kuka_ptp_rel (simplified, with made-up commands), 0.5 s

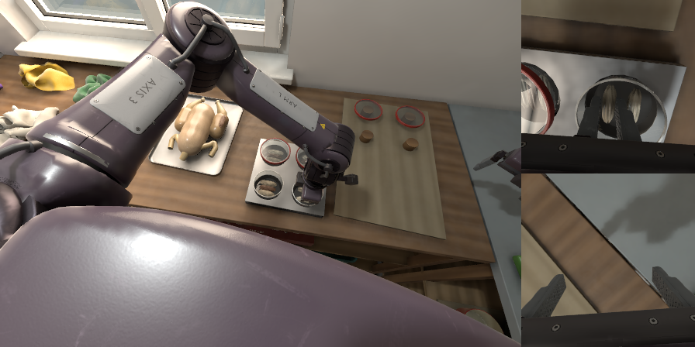R joints 99 60 -119 71 -58 1 131, 580 -501 122, 25 -13 -96, -48 -88 0, 110. L joints 90 1 -122 92 -59 -11 99, 427 -22 26, 18 3 -98, -97 -14 -18, 18. Torso joints 751. Base. Camera 117 18 662, 44 16 -88, 34 -94 0

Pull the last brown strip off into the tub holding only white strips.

R: PTP_REL {A1 0.01, A2 0.00, A3 0.31, A4 0.05, A5 -0.33, A6 -0.15, A7 -0.03}
R: GRIP(110.0)
L: PTP_REL {A1 8.03, A2 6.35, A3 4.71, A4 8.49, A5 -5.20, A6 4.70, A7 6.21}
L: GRIP(22.2)
SET_torso({t1 -1.2})
